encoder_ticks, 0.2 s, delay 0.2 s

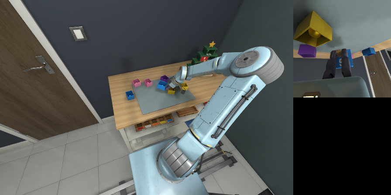R joints 72 40 56 115 -19 33 -71, 506 -178 90, 36 32 -88, -69 72 -2, 14. Torso joints 441. Base. Camera 14 160 626, 63 -21 -75, -32 -95 0
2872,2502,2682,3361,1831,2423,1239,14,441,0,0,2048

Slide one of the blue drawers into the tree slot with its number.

2928,2450,2655,3281,1881,2479,1301,0,441,0,0,2048
